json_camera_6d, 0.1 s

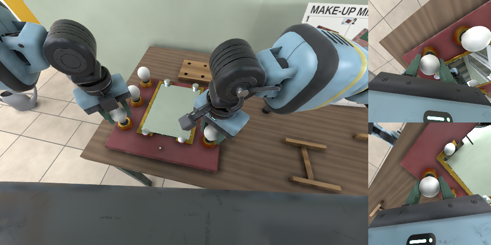R 78 31 390, 0 52 85, -71 -60 37, 43. L -196 -21 422, 0 52 85, 84 -46 29, 43. Base. Camera 1229, 0 -52 -85
{"right": {"position": [0.078, 0.031, 0.390], "rotation": [-0.707, 0.604, -0.369, -0.708, -0.601, 0.371], "gripper": 0.043}, "left": {"position": [-0.196, -0.021, 0.422], "rotation": [-0.547, -0.715, 0.436, 0.837, -0.464, 0.289], "gripper": 0.043}, "base": [0.000, 0.000, 0.000]}

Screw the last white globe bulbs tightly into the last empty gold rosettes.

{"right": {"position": [0.078, 0.033, 0.392], "rotation": [-0.920, 0.335, -0.203, -0.391, -0.783, 0.484], "gripper": 0.040}, "left": {"position": [-0.194, -0.020, 0.423], "rotation": [-0.064, -0.851, 0.521, 0.998, -0.053, 0.036], "gripper": 0.040}, "base": [0.000, 0.000, 0.000]}
